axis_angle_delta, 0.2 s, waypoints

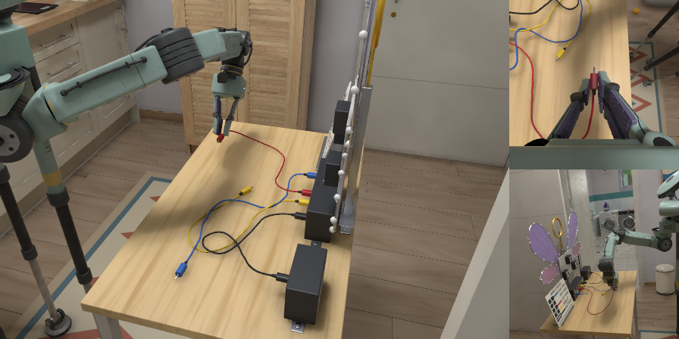R 453 440 117, 12 -57 -81, -98 -21 1, 13. Base. Camera 1003 -451 675, -37 74 -55, 89 45 1

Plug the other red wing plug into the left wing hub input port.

position: 5.6 -0.1 2.1; rotation: 0.01 -0.01 1.00 22.6; gripper: 0.0
base: -0.1 0.0 0.0
